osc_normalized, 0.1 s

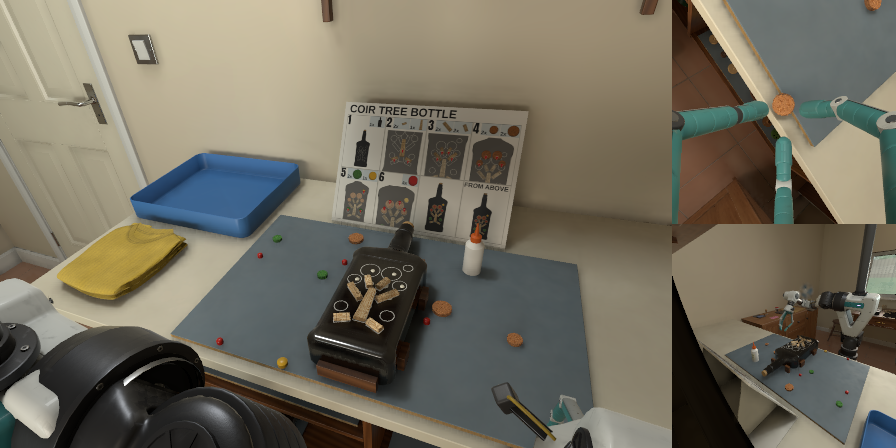R 326 -435 53, 51 6 -86, 52 -81 26, 32, tips 0 -22 199, 19 11 199, -19 11 200. Camera 5 -362 576, 71 44 -55, 48 -87 -7

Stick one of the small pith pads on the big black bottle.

[0.028, 0.004, -0.049, 0.006, -0.005, 0.000, 0.64, 0.000, 0.000, 0.000, 0.000, 0.000, 0.000, 0.000, 0.000, 0.000]
